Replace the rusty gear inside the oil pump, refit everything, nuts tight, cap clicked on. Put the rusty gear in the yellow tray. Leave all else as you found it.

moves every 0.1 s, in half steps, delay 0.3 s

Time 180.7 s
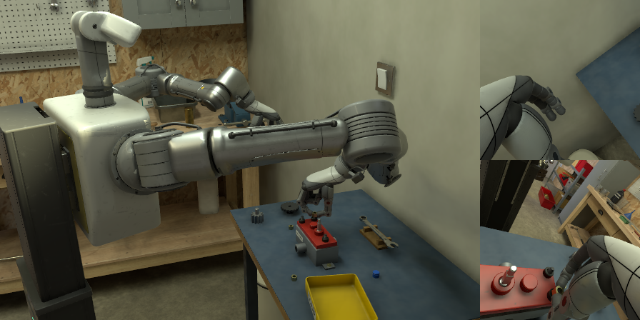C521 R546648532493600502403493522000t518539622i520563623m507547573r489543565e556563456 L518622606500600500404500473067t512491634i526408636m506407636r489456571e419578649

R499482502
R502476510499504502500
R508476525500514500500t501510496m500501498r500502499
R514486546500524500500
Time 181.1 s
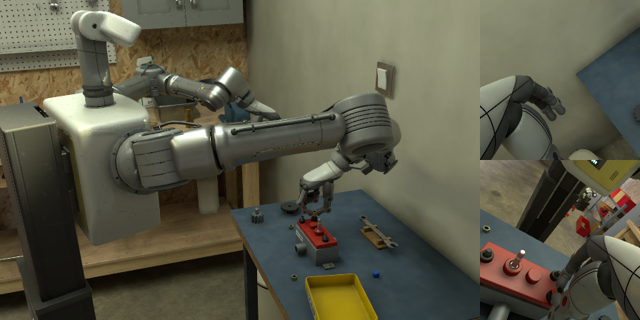C521 R545647532494600500401494490000t518539622i520563623m507547571r489545562e556563464 L517622606500600500404500473067t512491634i526408636m506407636r489456571e419577649

R519494564500534500500
R521506571500538500500e498518540
R521518571501538498500
R517548557501532498500
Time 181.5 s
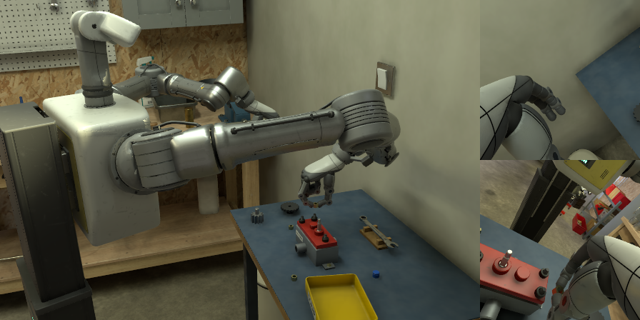C521 R548643539493600500400493501000t518539622i520563624m507548568r489547560e556563469 L517621606500600500404500473067t512491634i526408636m506407636r489456571e418578649

R513580540501524498500
R507594519
R502586504
R497562497
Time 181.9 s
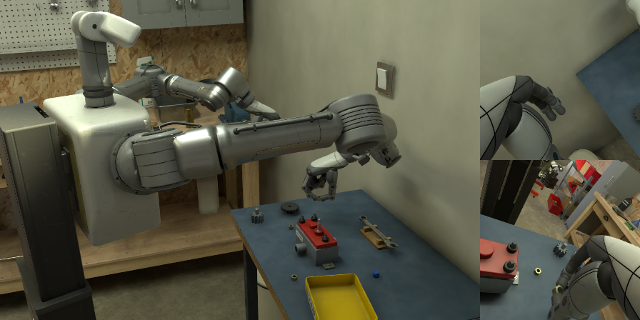C521 R552647552493600501403493524000t518539622i520563624m507548568r489547560e556567474 L517622606500600500404500473067t512491634i526408636m506407636r489456571e419578649

R497536497
R498516499501502498500
hold
hold
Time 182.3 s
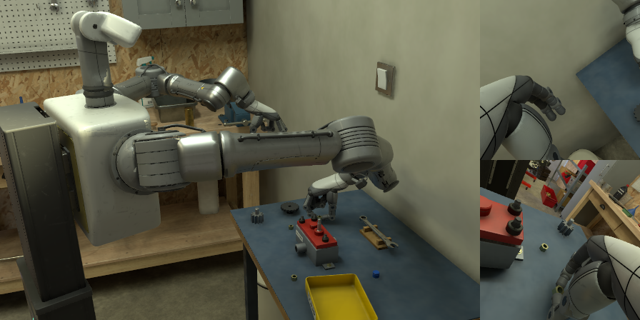C521 R553665554493600501404493528000t518539622i520563624m507548568r489547560e555580479 L517622606500600500404500473067t512491634i526408636m506407636r489456571e418578649

hold
Rt500505499i500495498
Rt500499500i500499500
Ri500501500
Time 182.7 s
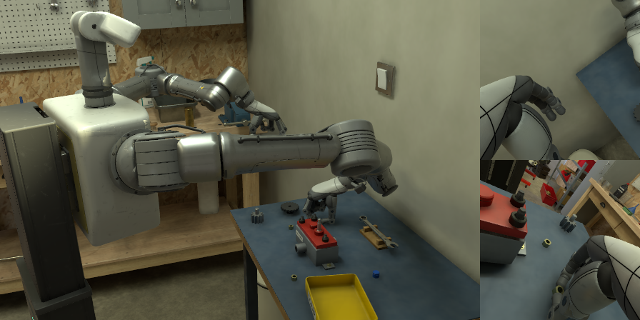C521 R553667555494600502405493529000t518539622i520563623m507548568r489547560e555580478 L517622606500600500404500473067t512491634i526408636m506407636r489456571e418578649

Rt500499500
Ri500501500
R497498497
R497488497t499496500i500504500
